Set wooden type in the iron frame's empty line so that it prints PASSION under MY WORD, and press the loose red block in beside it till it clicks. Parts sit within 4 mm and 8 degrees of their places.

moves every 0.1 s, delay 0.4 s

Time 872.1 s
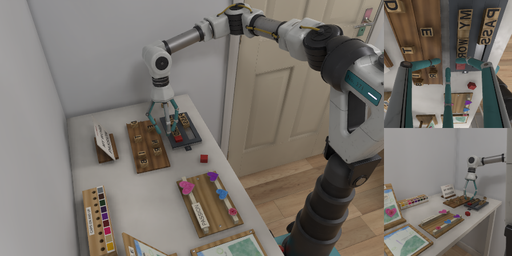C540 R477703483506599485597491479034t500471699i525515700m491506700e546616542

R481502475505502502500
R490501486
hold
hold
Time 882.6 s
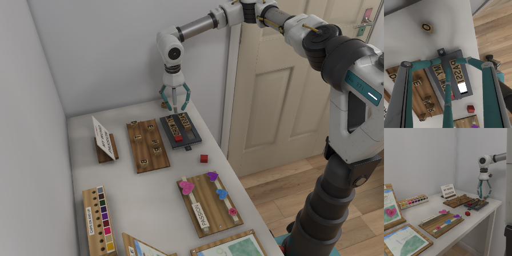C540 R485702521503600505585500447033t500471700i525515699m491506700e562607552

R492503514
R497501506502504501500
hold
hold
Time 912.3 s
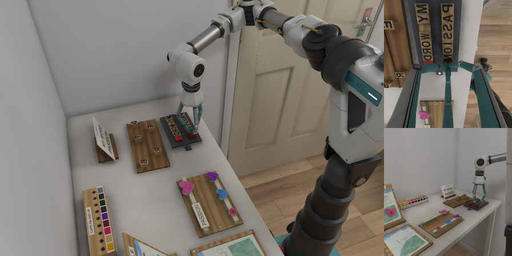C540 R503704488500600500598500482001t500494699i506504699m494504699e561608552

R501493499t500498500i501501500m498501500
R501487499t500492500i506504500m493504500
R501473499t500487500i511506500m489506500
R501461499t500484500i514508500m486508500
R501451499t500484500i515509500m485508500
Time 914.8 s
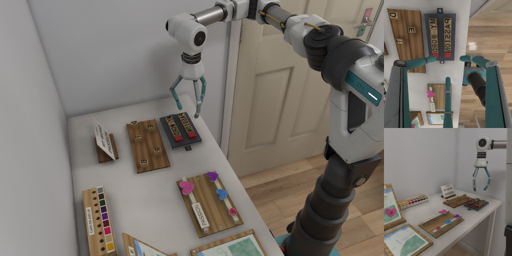C540 R504677488500600500598500482072t500458699i536521700m464521700e564604553

done
